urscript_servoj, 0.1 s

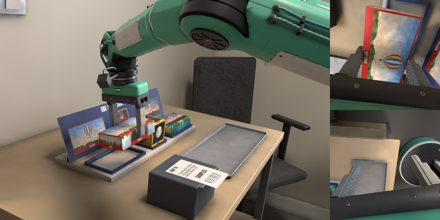R joints 138 75 -122 113 -74 99 -67, 470 -431 244, 1 0 -100, -97 -24 -1, 88. L joints 108 23 -124 68 124 -77 121, 710 189 102, -12 -6 -99, 99 -5 -12, 69. Torso joints 544. Base. Camera 260 884 401, 43 -86 -28, -88 -47 9
servoj([2.4171, 1.3018, -2.1284, 1.9747, -1.2836, 1.7261, -1.1743]) # right
rq_move(52) # right
servoj([1.8855, 0.4100, -2.1624, 1.1798, 2.1560, -1.3408, 2.1034]) # left
rq_move(95) # left
set_torso([0.544])
set_base([0.000, 0.000, 0.0000])

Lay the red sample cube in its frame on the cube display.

servoj([2.4180, 1.3031, -2.1282, 1.9762, -1.2835, 1.7272, -1.1736]) # right
servoj([1.8378, 0.3983, -2.1614, 1.1317, 2.1448, -1.3215, 2.1095]) # left
rq_move(109) # left
set_base([0.000, 0.000, 0.0002])
